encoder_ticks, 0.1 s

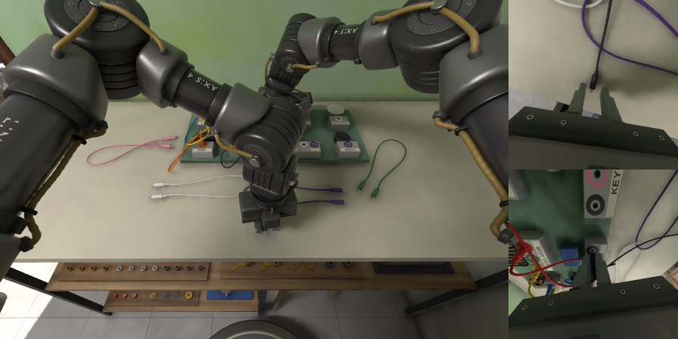R joints 106 -1 -129 61 -41 44 62, 633 -7 80, -9 33 -94, -96 -27 0, 11. L joints 104 -7 -110 111 -65 5 36, 382 -26 26, 0 0 -100, 17 -99 0, 27. Torso joints 644. Base. Camera 127 0 536, 64 0 -77, 0 -100 0
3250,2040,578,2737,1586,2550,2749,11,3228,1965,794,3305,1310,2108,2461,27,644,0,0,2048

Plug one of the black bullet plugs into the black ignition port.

3235,2037,571,2726,1591,2547,2743,0,3217,1961,769,3295,1329,2097,2452,0,643,0,0,2048
